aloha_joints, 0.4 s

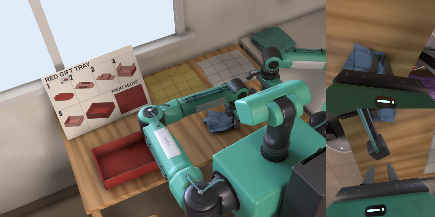R joints 91 72 -80 131 98 -98 -23, 417 -322 863, -1 1 -100, 99 -13 -1, 37. L joints 87 -4 -92 95 87 -88 3, 430 -169 774, 1 0 -100, -99 11 -1, 14. Torso joints 453. Base. Camera -402 554 2040, 63 -29 -72, -51 -86 -9
[1.526, -0.070, -1.603, 1.666, 1.514, -1.541, 0.056, 0.13, 1.588, 1.261, -1.396, 2.284, 1.706, -1.710, -0.408, 0.33, 0.453, 0.000, 0.000, 0.000]

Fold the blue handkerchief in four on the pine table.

[1.524, -0.070, -1.606, 1.661, 1.513, -1.542, 0.051, 0.07, 1.588, 1.260, -1.396, 2.283, 1.707, -1.710, -0.408, 0.33, 0.452, 0.000, 0.000, 0.000]
